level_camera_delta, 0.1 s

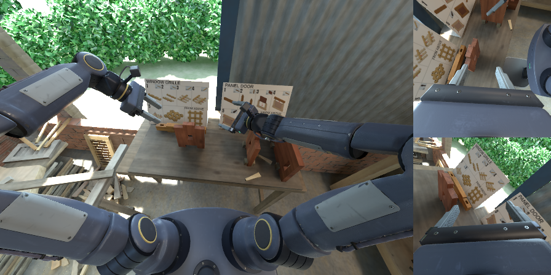R 99 423 473, -56 40 73, 52 -51 68, 110. L -189 355 405, 57 81 16, 13 11 -99, 65. Base. Camera 719, 0 78 63, 100 0 0

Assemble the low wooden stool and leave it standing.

R485526552494508492460 L517543536494510499500
